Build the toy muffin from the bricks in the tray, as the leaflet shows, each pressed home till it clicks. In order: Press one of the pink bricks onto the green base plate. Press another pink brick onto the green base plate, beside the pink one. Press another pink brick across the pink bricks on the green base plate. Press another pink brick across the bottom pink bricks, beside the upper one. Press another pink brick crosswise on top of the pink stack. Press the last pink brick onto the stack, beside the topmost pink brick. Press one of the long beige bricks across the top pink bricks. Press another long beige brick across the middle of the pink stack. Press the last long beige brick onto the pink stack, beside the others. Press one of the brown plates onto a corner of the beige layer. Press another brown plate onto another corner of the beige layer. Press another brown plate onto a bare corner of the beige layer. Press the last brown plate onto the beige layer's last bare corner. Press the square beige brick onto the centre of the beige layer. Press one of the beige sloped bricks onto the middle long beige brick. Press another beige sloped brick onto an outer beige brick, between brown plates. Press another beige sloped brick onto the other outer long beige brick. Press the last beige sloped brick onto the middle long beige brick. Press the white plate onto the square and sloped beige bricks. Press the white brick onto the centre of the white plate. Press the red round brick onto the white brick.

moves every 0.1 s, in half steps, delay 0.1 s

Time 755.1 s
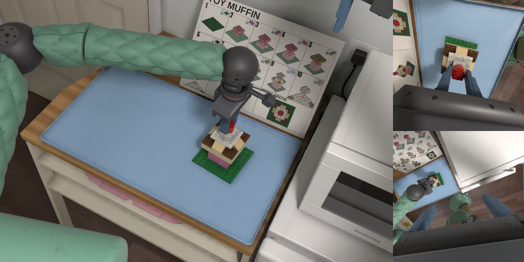C553 R578627394500600500578500438110e601618279 L531733432500600500443500418030e405681442

L497516499
hold
hold
L497504499
L497498499
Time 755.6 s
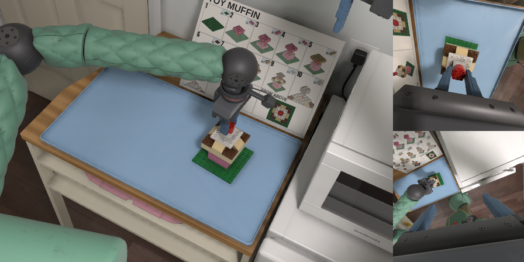C553 R578627394500600500578500438110e601618279 L531734432500600500443500418030e405682442

hold
hold
hold
L497496497500500500510
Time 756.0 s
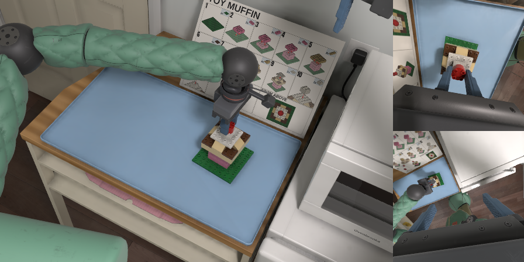C553 R578627394500600500578500438110e601618279 L531734432500600500443500418030e405682442

L497498497500500500507
hold
hold
hold
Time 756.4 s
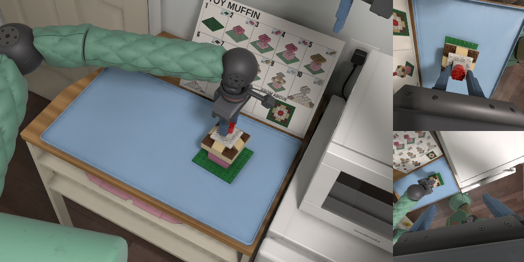C553 R578627394500600500578500438110e601618279 L531734432500600500443500418037e405682442

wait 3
L497488499
L497478499500500500540
L497460499500500500540
L495444498500500500540e506476492
L488430496500500500540e497470491
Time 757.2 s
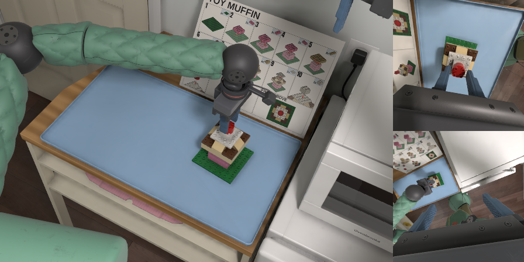C553 R578627394500600500578500438110e601618279 L531729432500600500443500418047e405678441

L473426495500500500540e484470491
L437442488500500500533e450480496
L400458482e415490500
L378472479e394498499
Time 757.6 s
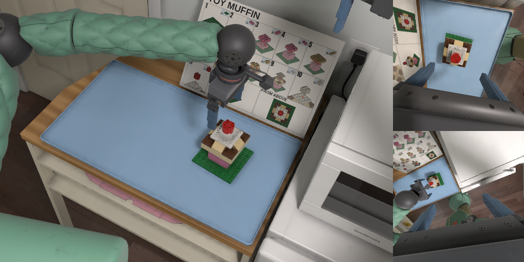C553 R578627394500600500578500438110e600618279 L525717431500600500443500418109e399673440

L378478477e392502495
L384480477e397504492
L397482479e409504489
L417486482
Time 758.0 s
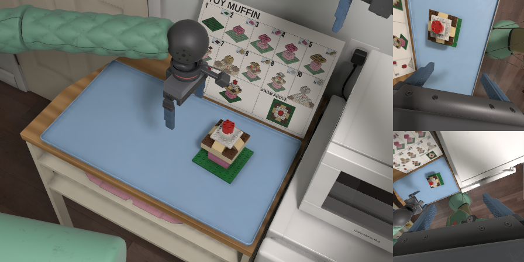C553 R577627394500600500578500438110e601618279 L500712427501600500443501418110e375671438

L436488486
L454492491
L473494495
L486496496
